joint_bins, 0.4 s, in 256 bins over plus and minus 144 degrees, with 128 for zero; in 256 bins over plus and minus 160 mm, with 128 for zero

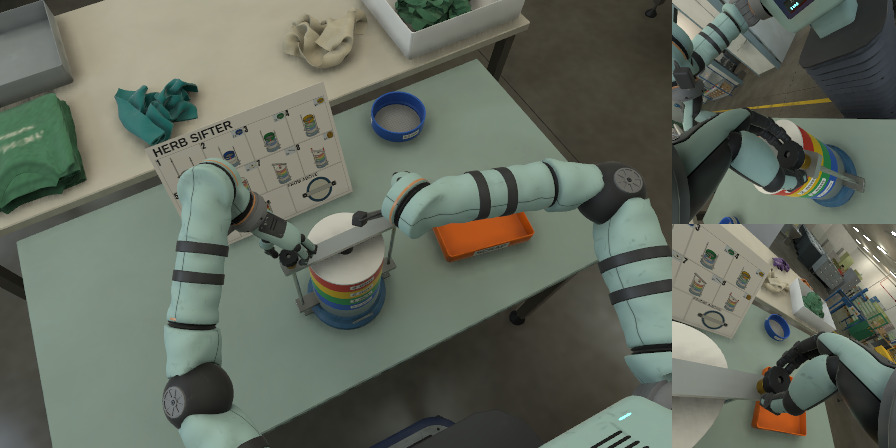R joints 96 45 -69 100 109 -130 149, 539 -105 316, 0 0 -100, 85 -52 0, 37, tips 13 15 104, 18 64 105, 4 64 105. L joints 84 34 -39 57 160 -140 -26, 538 112 316, 0 0 -100, 60 80 0, 37, tips 12 -15 104, 18 -64 105, 4 -64 105. Torso joints 255. Base. Camera 195 158 1062, 43 -17 -89, -43 -90 -3

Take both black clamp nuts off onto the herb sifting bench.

126 128 131 129 126 128 123 44 129 139 125 128 123 126 129 127 127 127 129 129 130 125 131 130 43 129 115 124 127 135 126 128 130 127 128 128 128 128
